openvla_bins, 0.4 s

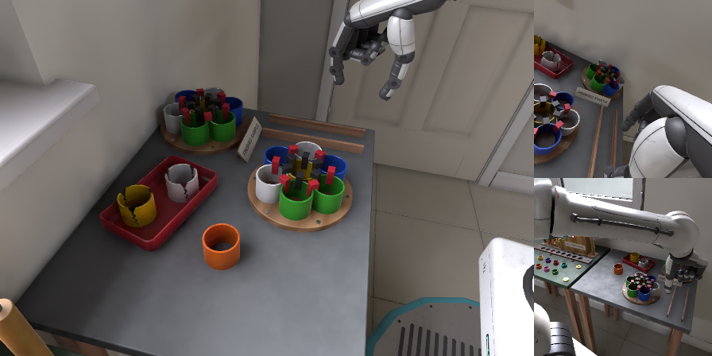R 178 -178 702, -5 75 66, -84 -39 37, 45, tips 21 21 177, 21 112 178, 9 62 105, -14 57 93, -31 56 84. Base. Camera 493, 5 -74 -67

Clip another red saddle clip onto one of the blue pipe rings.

129 127 128 128 126 126 84 128 128 128 128 128 128 128 128 128 128 128 128 128 128 128 128 128 128
